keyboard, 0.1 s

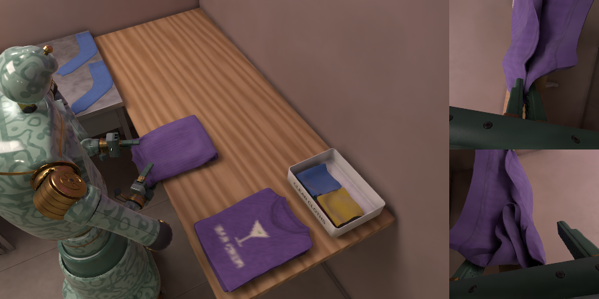R -329 1171 864, 35 -1 94, -1 -100 0, 98. L -422 1177 1032, 99 10 13, -10 99 -2, 6. Base. Camera 1984, -3 77 64, 100 3 0

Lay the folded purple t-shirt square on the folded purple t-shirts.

R> r1 L> x3
